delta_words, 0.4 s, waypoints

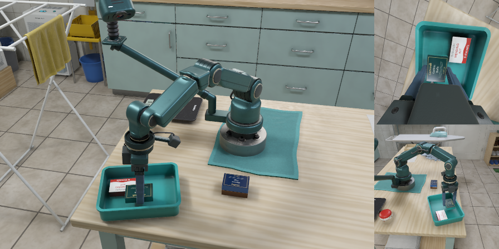R -125 648 676, -7 100 -1, -8 0 100, 49. Camera 700, -1 55 83, 100 1 0

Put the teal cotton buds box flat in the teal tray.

R down 31 tipaway 0 close 3
